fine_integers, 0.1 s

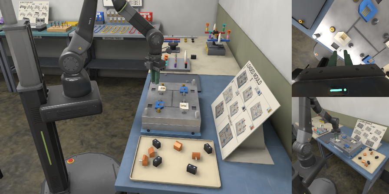R 455 -128 147, 0 -1 -100, 38 -92 0, 21. Base. Camera 104 -1207 687, 23 84 -49, 96 -28 -2
45469,-12820,14709,30764,6079,-62,2128,0,0,0

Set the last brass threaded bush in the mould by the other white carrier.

46482,-8629,14758,31250,3521,-126,2128,-9,17,1
